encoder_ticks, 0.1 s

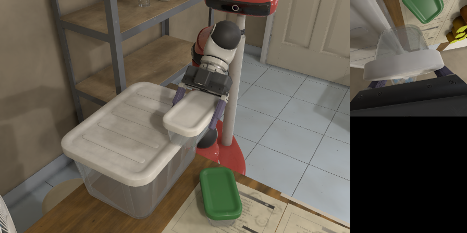R joints -4 -8 -10 71 -27 76 32, 464 -146 272, 55 -48 -68, 66 75 0, 97. Torso joints 142. Camera 1093 -298 761, -79 14 -60, 17 98 -1
2002,1962,1940,2861,1739,2915,2417,97,142

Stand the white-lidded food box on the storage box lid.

2026,1927,1885,2880,1778,2896,2340,87,142
